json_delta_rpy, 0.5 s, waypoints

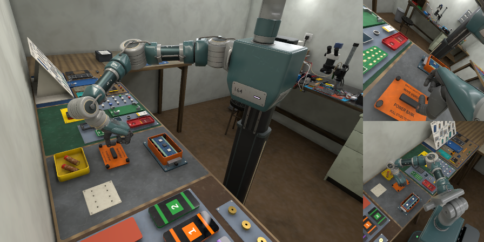R 459 -287 55, -2 0 -100, -97 25 2, 13, tips 17 27 107, 17 66 108, 6 43 74, -10 40 66, -21 39 60. Base. Camera 792 326 591, -64 -57 -52, -70 71 8

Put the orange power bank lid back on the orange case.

{"arm": {"position": {"x": 22.2, "y": -14.9, "z": -30.1}, "rotation": {"roll": -0.2, "pitch": -0.4, "yaw": -0.3}, "thumb": {"thumb_x": 0.1, "thumb_y": -0.4, "thumb_z": -0.3}, "index": {"index_x": -0.5, "index_y": 0.5, "index_z": 0.0}, "middle": {"middle_x": 0.2, "middle_y": 0.3, "middle_z": -0.3}, "ring": {"ring_x": -0.2, "ring_y": 0.0, "ring_z": -0.7}, "little": {"little_x": 0.6, "little_y": 0.1, "little_z": -0.6}}, "base": {"forward": 0.0, "left": 0.2, "turn_left": 0.1}}
